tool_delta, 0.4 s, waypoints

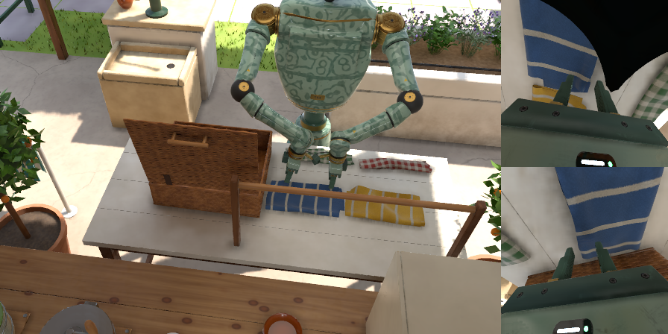R 150 1415 1269, -20 98 -5, -14 -8 -99, 40. L 326 1415 1239, -5 100 -8, 13 9 99, 40. Base. Camera 1474, 0 73 68, 100 0 0

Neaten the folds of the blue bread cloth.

R501500505500500500500 L500500505499500500500 B500500500
